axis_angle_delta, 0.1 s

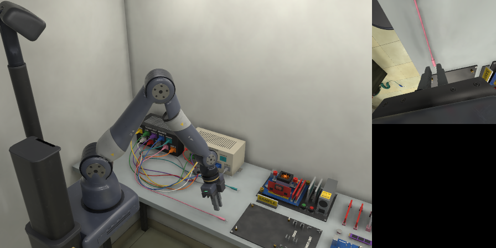R 322 -362 863, 1 -26 -97, 100 5 0, 16. Base. Camera -652 -841 1825, 74 47 -48, 54 -84 -1

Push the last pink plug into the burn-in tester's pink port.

position: -0.1 -1.0 -1.8; rotation: -0.10 0.05 -0.99 2.3
base: 0.0 0.0 0.0
